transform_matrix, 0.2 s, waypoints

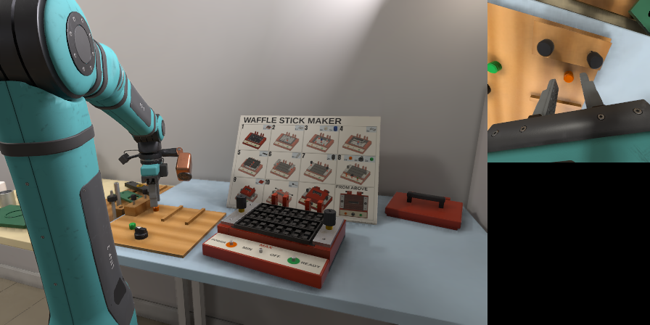R 489 97 35, 0 0 -100, 96 27 0, 37. Camera -349 -310 368, 96 14 -24, 14 -99 -2
matrix: -0.273 0.962 -0.001 0.489 0.962 0.273 0.001 0.097 0.001 -0.001 -1.000 0.035; gripper: 0.037

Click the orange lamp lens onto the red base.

matrix: -0.223 0.975 -0.002 0.489 0.975 0.223 0.001 0.096 0.001 -0.002 -1.000 0.024
